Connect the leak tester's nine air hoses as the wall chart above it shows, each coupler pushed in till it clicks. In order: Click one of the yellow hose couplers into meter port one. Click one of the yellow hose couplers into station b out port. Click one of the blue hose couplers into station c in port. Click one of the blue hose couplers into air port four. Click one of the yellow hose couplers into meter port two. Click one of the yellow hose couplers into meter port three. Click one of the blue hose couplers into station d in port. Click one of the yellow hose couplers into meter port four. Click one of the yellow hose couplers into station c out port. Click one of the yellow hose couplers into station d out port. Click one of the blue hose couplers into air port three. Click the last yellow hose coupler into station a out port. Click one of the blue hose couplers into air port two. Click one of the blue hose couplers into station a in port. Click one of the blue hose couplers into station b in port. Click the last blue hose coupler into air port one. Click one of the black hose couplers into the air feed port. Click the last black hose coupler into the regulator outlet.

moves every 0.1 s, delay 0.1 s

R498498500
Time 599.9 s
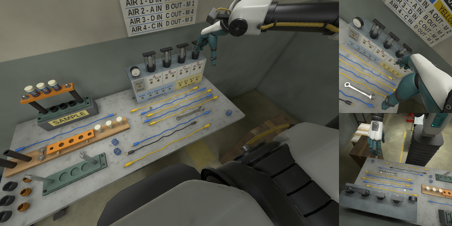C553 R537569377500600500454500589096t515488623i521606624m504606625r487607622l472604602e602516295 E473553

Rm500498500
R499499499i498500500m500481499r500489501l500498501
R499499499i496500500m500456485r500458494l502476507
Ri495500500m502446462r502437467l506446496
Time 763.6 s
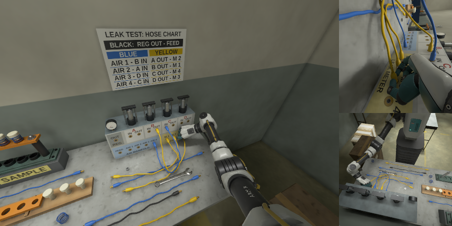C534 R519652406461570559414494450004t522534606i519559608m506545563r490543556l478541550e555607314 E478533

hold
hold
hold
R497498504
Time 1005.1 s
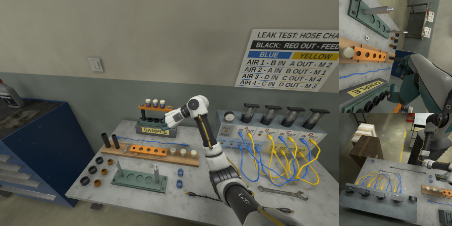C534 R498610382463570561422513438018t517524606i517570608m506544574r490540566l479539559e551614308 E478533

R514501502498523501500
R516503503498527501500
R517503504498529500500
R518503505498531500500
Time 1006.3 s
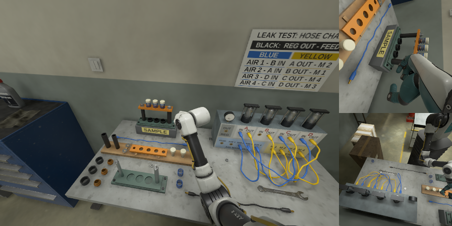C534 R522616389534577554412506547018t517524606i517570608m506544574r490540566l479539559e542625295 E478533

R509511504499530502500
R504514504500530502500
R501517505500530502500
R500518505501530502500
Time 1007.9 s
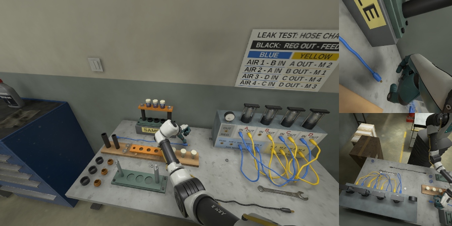C534 R528648394557582492514500599018t517524606i517570608m506544574r490540566l479539559e518619298 E478533

hold
hold
R498504499
R497512499500499499500
R496522499500499498500
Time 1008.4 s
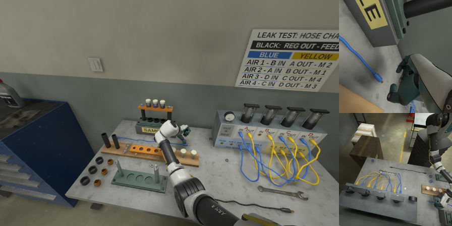C534 R528650394557582492514500599018t517524606i517570608m506544574r490540566l479539559e518619298 E478533

R496527499500498497500
R498526498
R501522498500499499500
R502515498
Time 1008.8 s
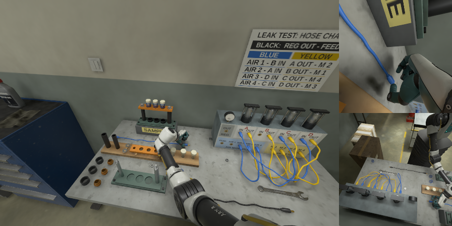C534 R527661394560580493512500599018t517524606i517570608m506544574r490540566l479539559e518620297 E478533

R502510498
hold
R500500499
hold
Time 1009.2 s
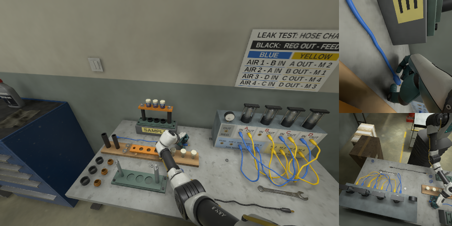C534 R528665394560580493512500599018t517524606i517570608m506544574r490540566l479539559e519620297 E478533

Rt500505500i500495500
hold
Ri500495500
Ri501495500
Ri501495500
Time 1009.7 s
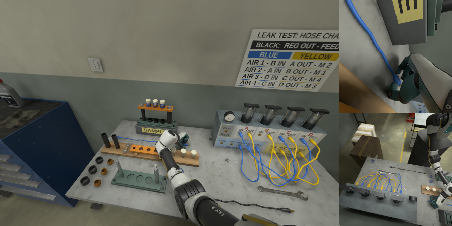C534 R527665394560580493512500599012t517528606i517566608m506544574r490540566l479539559e519620297 E478533

Rt501502500i501495500
Rt500503500i500495500
Rt500503500i500495500
Rt500503500i501495500
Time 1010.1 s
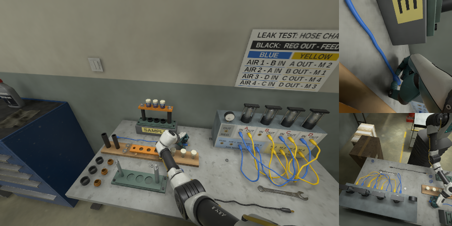C534 R528664394560580493512500599007t517531607i518561608m506544574r490540566l479539559e519620297 E478533

Rt500499500i500499500
Rt501508495i502491494m500500499r500501498l500501499
Rt502519489i504482488m500500497r500500497l500500498
Rt503525484i505477483l501500497
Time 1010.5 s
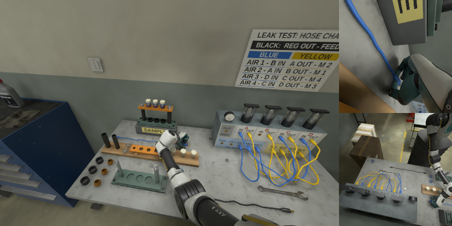C534 R528665394560580493512500599004t518533606i518559607m506544573r490540565l479539559e519620297 E478533

Rt503524485m500500497r500500497l501500497
Rt503525484i505476483m500500497r500500497
Ri505475482m500500497r500500497l500500498
Rm500500497r499500497l500500498
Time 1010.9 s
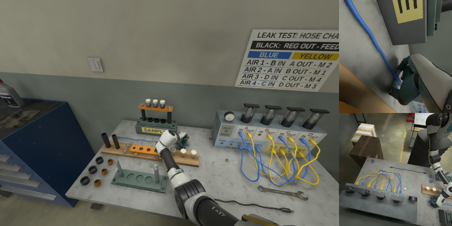C534 R528664394560580493512500599003t518534606i519560608m506544569r491540561l479539555e519620297 E478533

hold
Rm500500497r500501497l500501498
hold
R500497499m500500497r500501498l500501498
R500493499
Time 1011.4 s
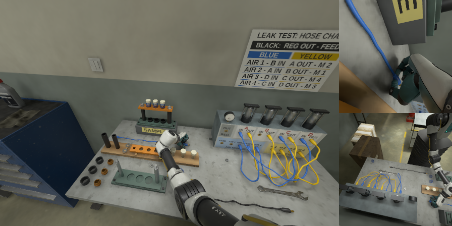C534 R527664394560580493512500599003t518534606i519560608m506544565r490541558l479540552e519620297 E478533

R501485499t503522485i505476483m500501498r499501499l500501499
R502477498t502519488i504479486m500501498r500501498l500501499
R503473497t501515491i503483489m500501498r500501498l500501498
R504471496t501511494i503487492m500501498
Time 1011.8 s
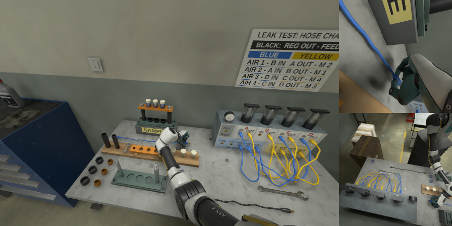C534 R528659394560580493512500599003t518534606i518559608m506545562r490542556l478542551e519621297 E478533

R506467495m500501500r499502499l500501500
R508464493500500499500m500500501r499502500
R510462491500500498500
R510462490499500497500
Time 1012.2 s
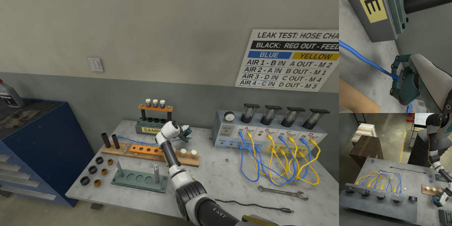C534 R531646392560580493512500599001t516535605i528557608m506545562r490543555l478543550e520621296 E478533

R511461489499500496500t504511495i493488492l501499500
R511460489499500495500t505511495
R512461488499501495500t505510496
R513462487499501495500
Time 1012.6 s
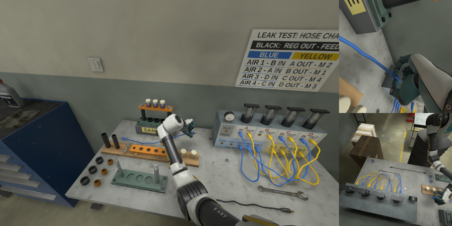C534 R536631388564576493511500599002t517535605i523559608m506545562r489544555l478542550e521621296 E478533

R514463486499500495500t504510495i499487491
R514464486499500495500
R513465486500500495500i501487492
R512466486500500495500i502489493
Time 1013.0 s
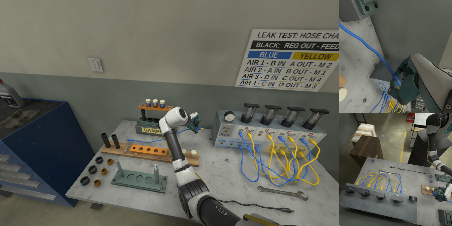C534 R542617383569572492512500599004t521533606i518558608m506545562r489544555l478542550e522621298 E478533

R509474489499500496500
R506482493
R502491496
hold
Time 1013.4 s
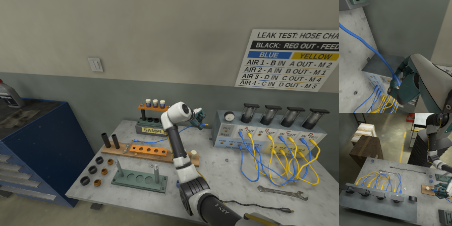C534 R546608380572569491511500599004t521533606i518558608m506545562r489544555l478542550e523620299 E478533

hold
hold
hold
Rt499511494
hold
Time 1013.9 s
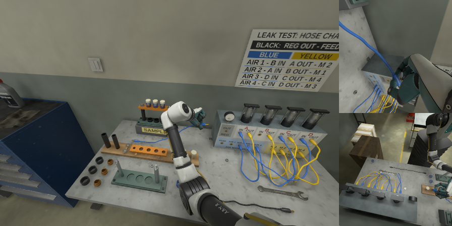C534 R545607379572568491512501599004t521533606i518558608m506545562r489544555l478542550e523620300 E478533

B498496498
B496490494
B493484489
B490479485
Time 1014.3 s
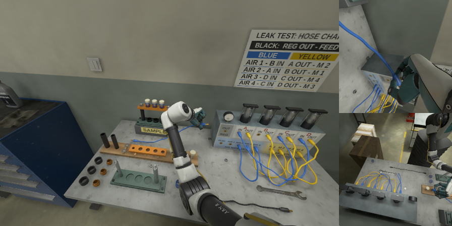C534 R546607379573568491512501599004t521533606i518558608m506545562r489544555l478542550e525620300 E478533

B487473482
B485468479
B482464476
B481461474
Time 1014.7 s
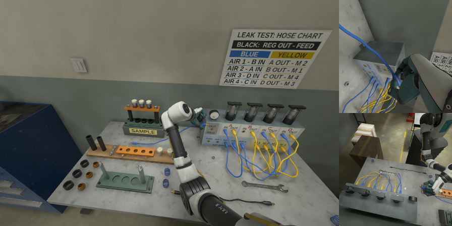C534 R546607379572568491512500599004t521533606i518558608m506545562r489544555l478542550e524620299 E478533

B480459472
B479458471
Rt498511494i502488493 B479457471
B480457471
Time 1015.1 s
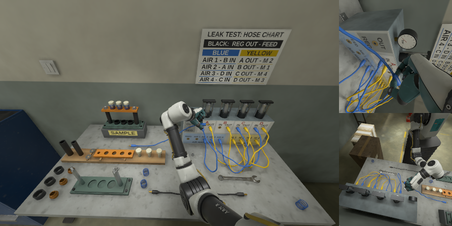C534 R546608379572568491512501599004t521533606i518558608m506545562r489544555l478542550e523620299 E478533

B481459473
B481461474
B482464476
B485469479
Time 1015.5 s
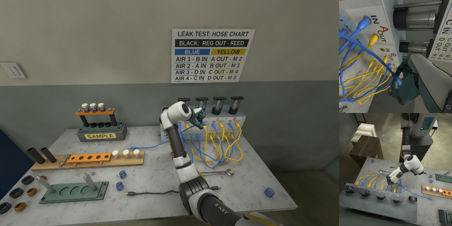C534 R545608379572568491512501599004t519533606i518559608m506545562r489544555l478542550e522620299 E478533

B488474482
B490479485
B493484489
R499498499 B496491494
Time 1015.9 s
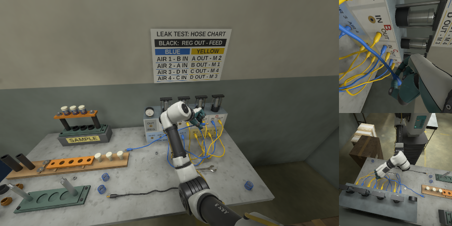C534 R545607379572569491512501599004t519533606i518559608m506545562r489544555l478542550e521619300 E478533

hold
hold
hold
hold
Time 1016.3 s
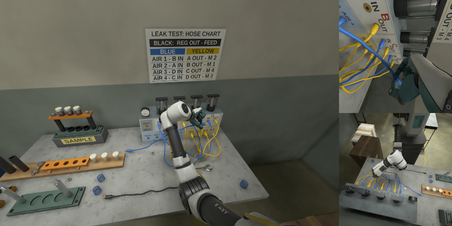C534 R545607379572568491512500599004t519534606i518559608m506545562r489544555l478542550e522619300 E478533

hold
hold
hold
hold
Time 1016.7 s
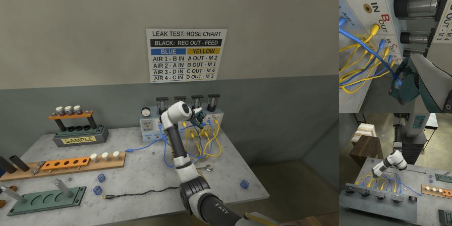C534 R546607379572569491512501599004t518534606i518559608m506545562r489544555l478542550e523620300 E478533

hold
hold
hold
hold
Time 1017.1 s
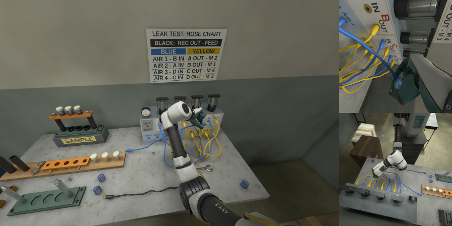C534 R546607379572568491512501599004t518534606i518559608m506545562r489544555l478542550e523620300 E478533

hold
hold
hold
R499499495500496500500
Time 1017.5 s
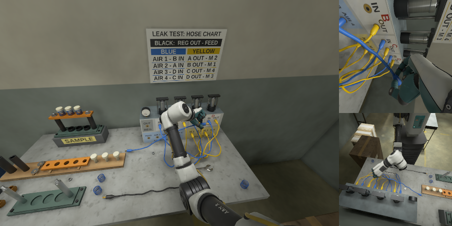C534 R546607379572568491512501599004t518534606i518559608m506545562r489544555l478542550e523620300 E478533

R499500490500491501500
R499502482500483502500
R499504475500477503500
R499505471500473503500
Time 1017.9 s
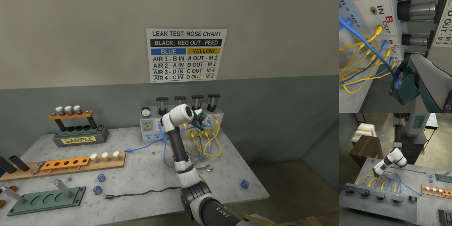C534 R545608376572569500499501600004t518534606i518559608m506545562r489544555l478542550e525623295 E478533

R499505471500472503500t500513494i503485490
R498505473499471504500t501516492i504482488
R496504475498471504500t501518490i504480486
R491502484498471503500t502520488i504478483
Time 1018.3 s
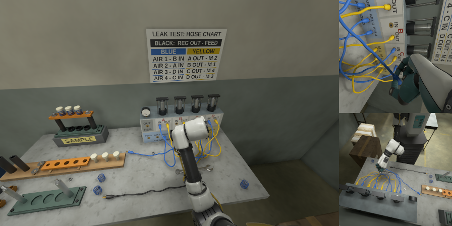C534 R545611367563573527461500592003t518534606i519559608m506545562r489544555l478542550e536632283 E478533

R486501494498471503500t503523486i506477481
R480499505497470503500t503524486i505476481
R476498512497470503500
R474498515497471503500i506476481
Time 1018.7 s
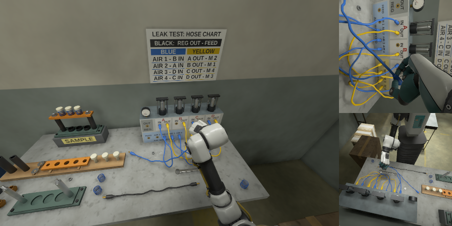C534 R539612365546575547428500569003t517534605i518558608m506545562r489544555l478542550e558632280 E478533

R474498516496471503500
R474497516496471502500
R475497517496471502500
R475497517496471502500
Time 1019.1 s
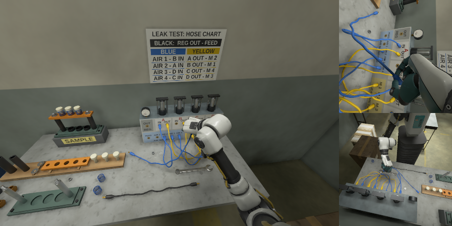C534 R528612371522579558406501534003t516534606i518558608m506545562r489544555l478542550e572623286 E478533

R477497517496471502500
R478500519497473501500
R480504521497477501500
R484514523498484501500
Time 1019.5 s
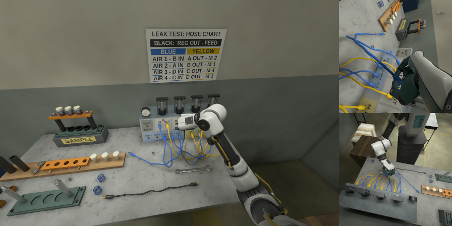C534 R518612377498582558400501495003t516534606i518558608m506545562r489544555l478542550e571617296 E478533

R489523524499491501500
R493529523
R496527521500499500500t504521488i505478483
R497521518t505523485i506476480
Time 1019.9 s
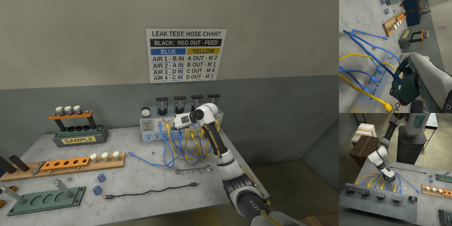C534 R513621387488583555402499479003t516534606i518558608m506545562r489544555l478542550e561617302 E478533

R497514516
R497507511
R498502507t503520489i505479484
Rt502515492i504482487m500501499r500501499l500501499
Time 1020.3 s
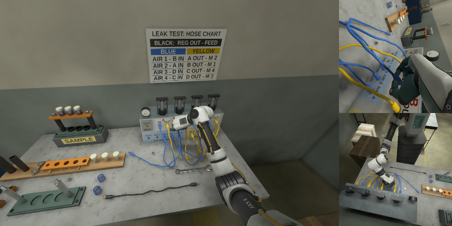C534 R512628394488583554402500479003t517534605i518558608m506545562r489544555l478542550e555616304 E478533

R499498500t502511495i503486490m500501498
Rt502509496i503487491m500500499r500500499
Rm500499501l500500501
hold
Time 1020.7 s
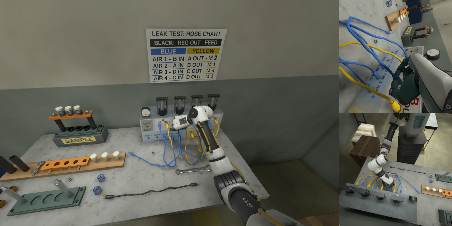C534 R512629395488583555402500479004t518534606i518558608m506546561r490544555l478543549e555616304 E478533

Ri503487492r500500501l501499501
hold
R501498498
hold
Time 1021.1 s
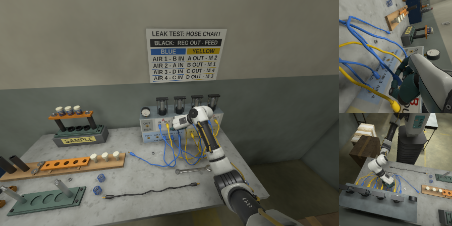C534 R512629395488583555402500479003t518533606i518558608m506545562r490544555l478542550e555616304 E478533

hold
hold
R500499502
R500500506
R499500508
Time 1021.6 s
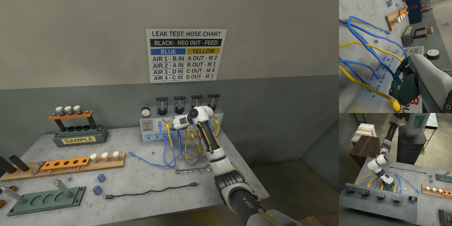C534 R512629395488583555402500479003t518533606i518558608m506545562r490544555l478542551e555616305 E478533

R499498508
R498495506498502499500t501513494i503487493
R498492504496503499500
R499493502t501514493i503486492
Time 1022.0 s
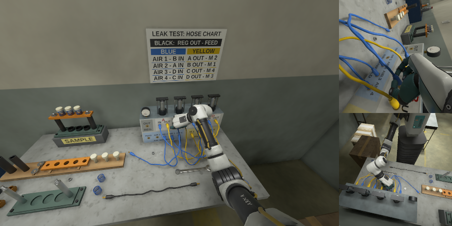C534 R512629398489584554402500480003t518533606i518558608m506545562r490544555l478542551e552614307 E478533

Rt502517491i504483489
Rt501519489i504481487
Rt502522487i505479485
Rt502524485i505477483
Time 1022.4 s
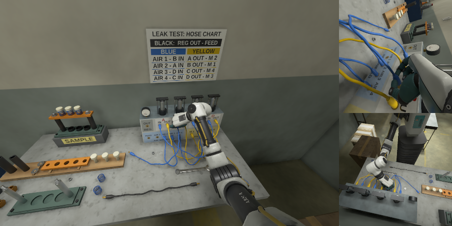C534 R512628399490585551402500482003t518534606i518559608m506545562r490544555l478542551e551613309 E478533

R499497503500498500500t503526483i506475481
R499497506500495500500
R499496508501494500500
R499497506501495500500
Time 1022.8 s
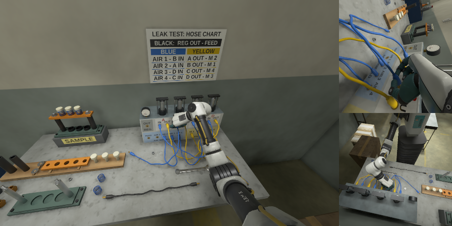C534 R511628400488585551402500479003t519534606i518559608m506545562r490544555l478542551e550611310 E478533

R500497506501497500500
hold
R500498505
R500498505
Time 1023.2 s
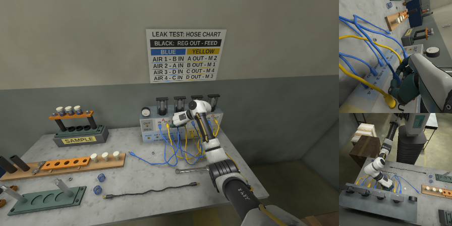C534 R511628401485585551404500473002t520535606i518559608m506545562r490544555l479542550e550610312 E478533

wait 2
Rt500514493i503485492
R500498504t499500500i500499500
R500498503t500498500i500502500
R500498501t500495501i499504500
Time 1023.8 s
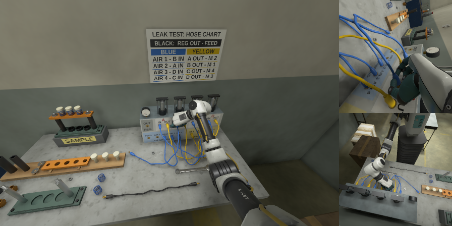C534 R511628401485585551404500473004t521534606i518560609m506545562r490544555l479542550e550610312 E478533

R499498500t499491500i499507499m500499503r500499502l500499502
R499499499500501500500t497490501i499507499m500499506r500497504l500498504
R500499499504503500500t496489501i500504499r500498506l500498508
R502500499508505501500t495490501m500500506r500499503l500498507
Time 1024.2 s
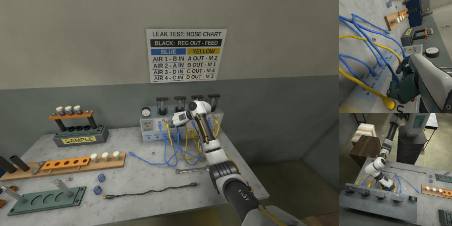C534 R511627400486584552403500474012t520530606i517568608m506544566r490541559l479540553e550610311 E478533

R503500499510506502500t495491501i500499500m500500506r500500502l500499506
R504500498511506502500m500500505r500500502l500500504
R504499498511505502500t497492500l500501501
R503499498510504502500t498492500r500500502
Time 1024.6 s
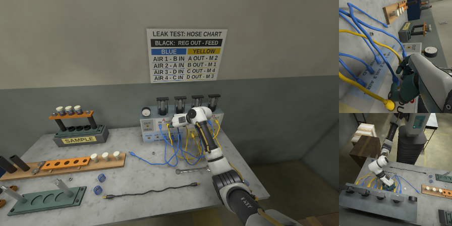C534 R511627400488575565402500482014t515527606i517567608m506544573r490541563l478539560e554616305 E478533

R503500498506503501500m500500501r500500502
Rr500500502l501500500
hold
Rt503496501r500499501
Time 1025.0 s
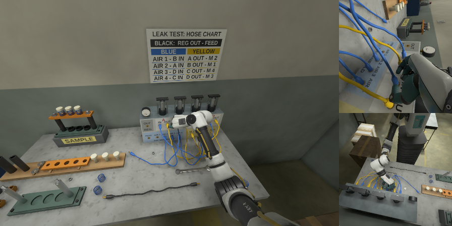C534 R511627401490570570401500485017t513524605i517567608m506544574r490541565l479539560e555619301 E478533

Rt504496501r500499501
Rt504497500
Rt506497500
R503503499t506498500
R504504499t507498500
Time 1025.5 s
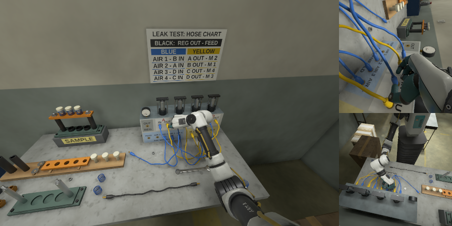C534 R511627401490570571401500485016t514524605i517567608m506544574r490540566l479539560e555619301 E478533

Rt504500502i501495500
Rt503501502
Rt502501502i500495500
Rt502503501i500495500
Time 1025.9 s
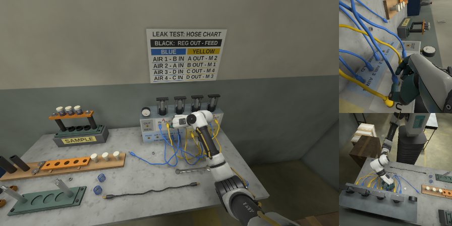C534 R512627401490570571401501485011t515527606i518563608m506544574r490540566l479539560e555619301 E478533

Rt503503501i501495500
Rt503504500i501495500
Rt503504500i500501500
Rt502502499i500497498
